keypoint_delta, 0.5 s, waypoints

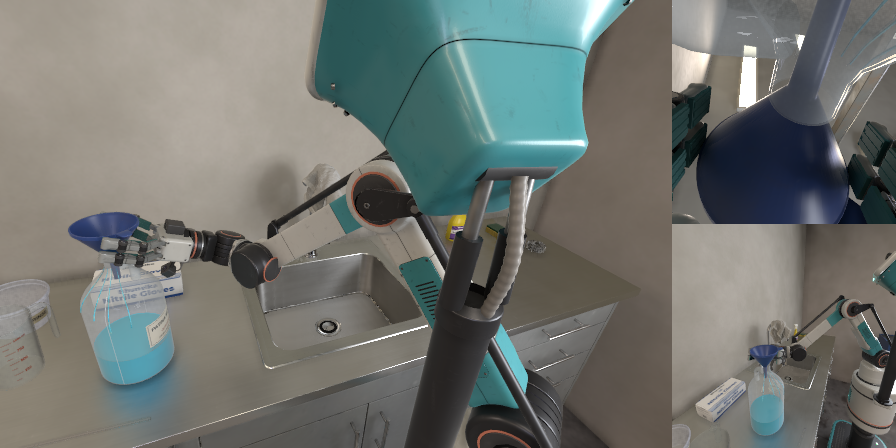R -430 350 594, -79 -35 -50, 54 0 -84, 109. Camera 684, 3 44 90, 100 -7 0

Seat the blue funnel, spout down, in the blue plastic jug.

R501505500493501509505501491
